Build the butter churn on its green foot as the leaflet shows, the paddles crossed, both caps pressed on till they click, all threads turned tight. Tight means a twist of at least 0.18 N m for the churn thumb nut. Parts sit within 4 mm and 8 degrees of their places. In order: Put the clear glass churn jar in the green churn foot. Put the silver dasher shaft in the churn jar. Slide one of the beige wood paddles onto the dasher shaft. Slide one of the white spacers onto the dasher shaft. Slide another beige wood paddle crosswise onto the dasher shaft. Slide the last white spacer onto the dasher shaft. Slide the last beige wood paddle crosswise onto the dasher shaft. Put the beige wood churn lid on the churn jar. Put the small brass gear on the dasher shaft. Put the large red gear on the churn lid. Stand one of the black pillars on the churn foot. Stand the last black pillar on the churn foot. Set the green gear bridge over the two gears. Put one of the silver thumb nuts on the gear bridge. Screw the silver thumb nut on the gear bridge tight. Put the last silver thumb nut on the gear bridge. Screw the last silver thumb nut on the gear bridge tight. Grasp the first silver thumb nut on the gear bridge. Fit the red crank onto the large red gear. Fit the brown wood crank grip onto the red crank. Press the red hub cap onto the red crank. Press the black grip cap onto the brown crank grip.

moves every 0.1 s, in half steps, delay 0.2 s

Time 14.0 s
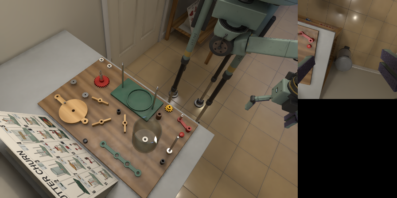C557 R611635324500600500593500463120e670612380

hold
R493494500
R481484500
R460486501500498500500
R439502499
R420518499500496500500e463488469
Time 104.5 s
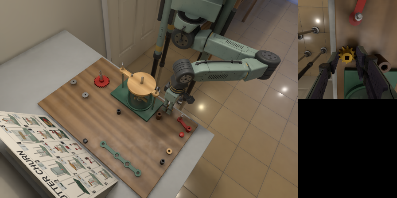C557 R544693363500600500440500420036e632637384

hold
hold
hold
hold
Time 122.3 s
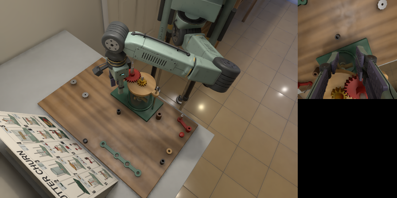C557 R486664364501600501452500588035e572621353

R510564473499496502500e519534496
R508546484
R504526493
hold
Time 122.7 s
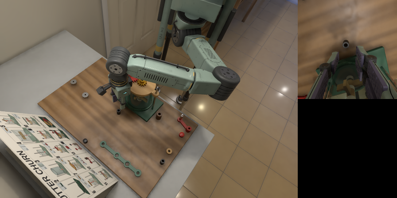C557 R488680357500600500449500586035e576630351

hold
R500500500
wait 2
R495512497
R490526494
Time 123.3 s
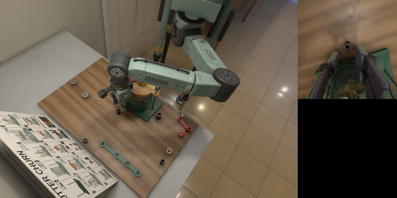C557 R488682356500600500449500586035e578632351

R489536495
R492540497
R497532498e497510498
R499524497
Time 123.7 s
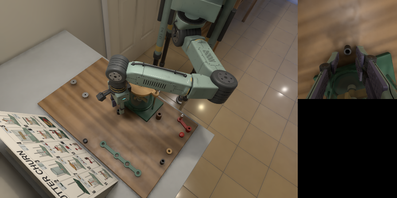C557 R486687355500600500449500586035e576635350

R500512500
hold
hold
R500500500500498500474
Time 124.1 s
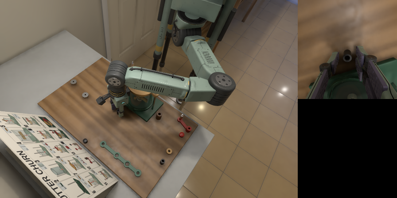C557 R486692355500600500450500586035e576637350

hold
R500500500500500500500
hold
hold
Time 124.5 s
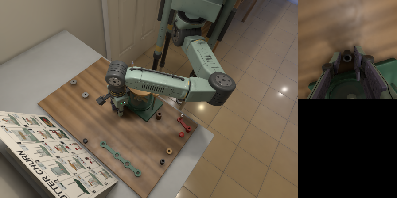C557 R486692355500600500449500586024e576637350

hold
hold
hold
hold
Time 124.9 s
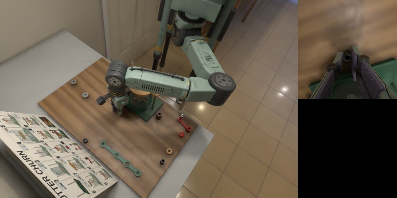C557 R486692355500600500449500586015e576637350

hold
R500480500
R503456499
R507432500e503464507
R512414503e505454510
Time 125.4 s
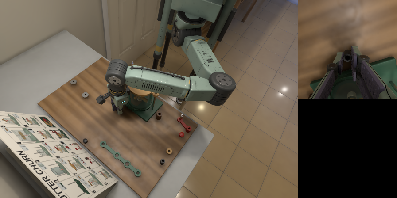C557 R486689355500600500449500586015e576637350

R517404503e509452513
R521398504e510454514
R528402504e515452517
R538412507
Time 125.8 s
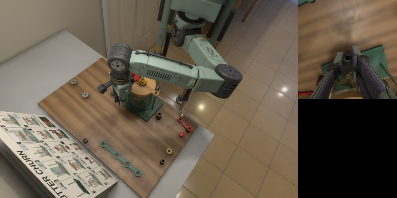C557 R489670356500600500449500586015e578628352

R559426511
R581442513501498498500e564482526
R595450515e577488532
R596454516e579490536
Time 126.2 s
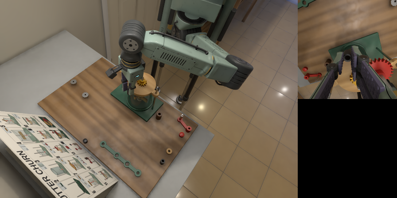C557 R499652358499600500449500586015e584620356

R591462517e581476548
R580472515e574476551
R562486511501498498500e554492539
R542498505
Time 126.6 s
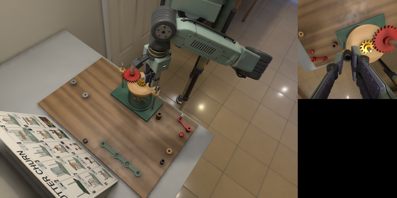C557 R519643361500600500448500586015e601616364

R521502501
R506502502
hold
hold
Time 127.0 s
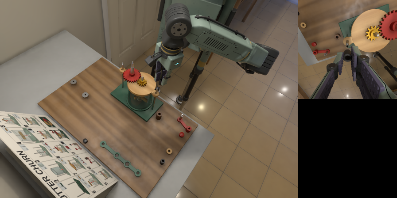C557 R527642362500600500448500585015e610616370

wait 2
R498502499
R496504495
R494504494
R493506493
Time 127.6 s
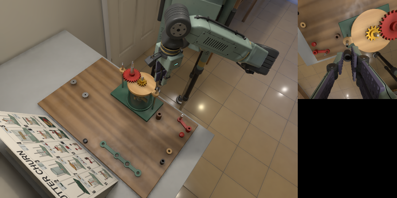C557 R527643362500600500448500585015e609616370

R492506495
R492506495
R493508496
R497510498
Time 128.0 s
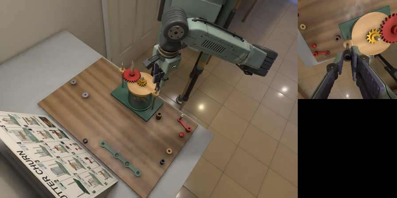C557 R525644361500600500448500585015e608617369

R498510499
R501510498
R501510498e503500502
R500510500
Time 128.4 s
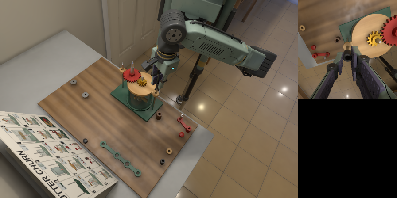C557 R524645360500600500448500585015e608618368

R500510500
R500512500
R500512500
R500510500
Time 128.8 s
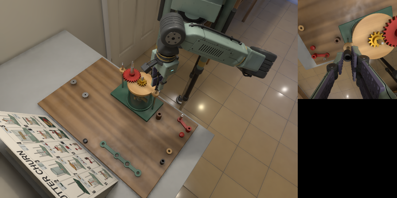C557 R524648360500600500448500585015e608619368

R500512500
R500512500
R500512500
R500510500
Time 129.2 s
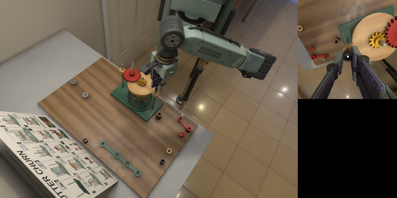C557 R524650360500600500448500585015e609620368

R500510500
R500512500
R500512500e503500502
R500510500
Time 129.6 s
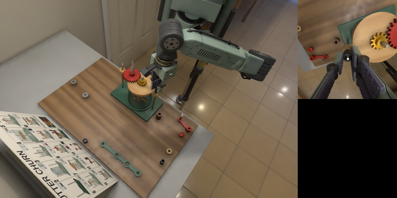C557 R524653360500600500448500585015e609622367

R500510500
R500512500
R500508500
hold
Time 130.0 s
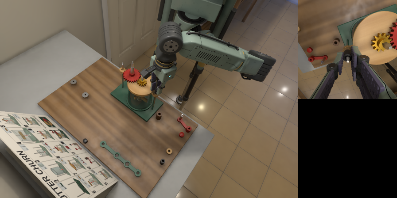C557 R524655360500600500448500585015e610622367

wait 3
R501502498
hold
hold
R501504498500500500512
hold
hold
